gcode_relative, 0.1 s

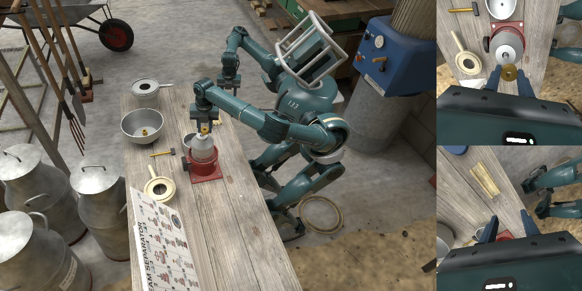R 300 -238 927, -1 1 -100, -94 34 1, 48. L 479 24 995, 1 0 -100, -96 27 -1, 33. Base. Camera 654 885 1854, -18 -65 -74, -97 25 1

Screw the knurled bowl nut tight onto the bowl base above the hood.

T2 G91 G1 X-1.7 Y-9.8 Z3.8 A0.1 B0.0 C0.2 S22.3
